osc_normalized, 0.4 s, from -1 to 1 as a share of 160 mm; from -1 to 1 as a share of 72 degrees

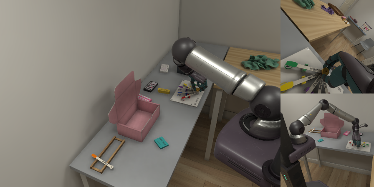R 506 -293 45, 0 -1 -100, -80 -60 0, 17, tips 15 30 124, 24 62 126, 7 62 125, -10 43 56, -22 42 51. Base. Camera -85 689 840, 60 -53 -59, -69 -72 -5

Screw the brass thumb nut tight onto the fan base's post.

[0.001, -0.001, -0.002, 0.000, 0.000, 0.000, 0.96, 0.007, 0.024, -0.012, -0.005, -0.016, -0.004, -0.001, -0.011, -0.006, 0.000, 0.000, 0.000, 0.000, 0.000, 0.000, 0.000, 0.000, 0.000]
